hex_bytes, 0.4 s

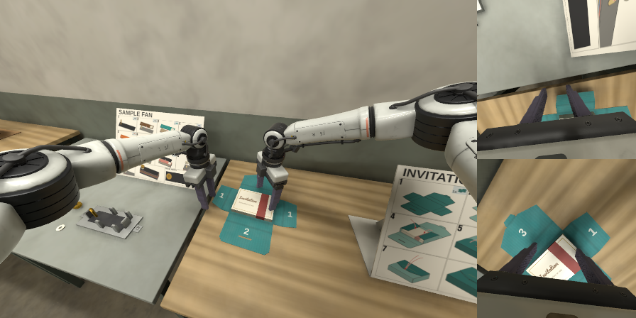R 104 470 406, -2 100 4, 31 4 -95, 100. L -111 475 389, 6 100 -5, 30 3 95, 50. Base. Camera 502, 0 59 81, 100 0 0

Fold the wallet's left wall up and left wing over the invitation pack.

80080080080080080038A76F8057CD7FB7B57F69BA800800800
